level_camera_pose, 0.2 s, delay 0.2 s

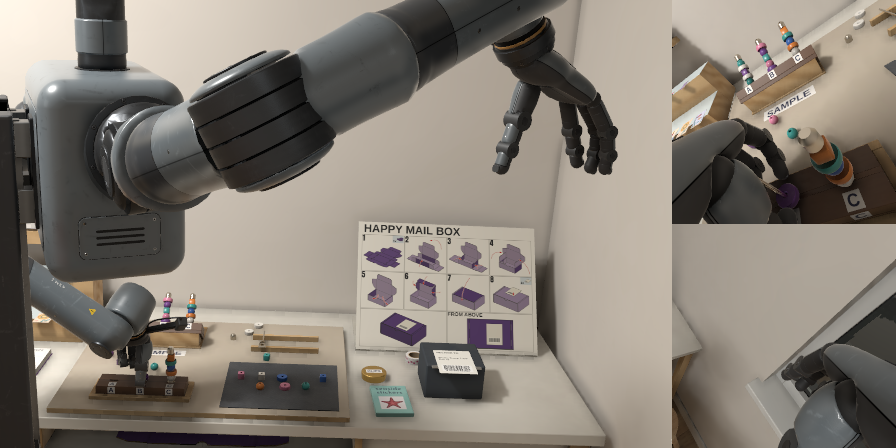R 252 176 893, 0 100 0, 92 0 40, 96, tips 17 -13 122, 29 106 123, 6 107 125, -18 107 121. L -346 742 1383, 1 100 0, 29 -1 -96, 16, tips 17 -23 107, 26 -67 109, 6 -44 70, -13 -41 63. Base. Camera 782, 1 28 96, 100 -5 0
R563544473500600500592500540096t500500500i500500500m500500500r500500500 L413685596501600500529499404016t500500500i500500500m500500500r500500500 B500500500

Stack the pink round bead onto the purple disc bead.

L413673595501600500529499404014t500498500i499500500m500500504r500500503
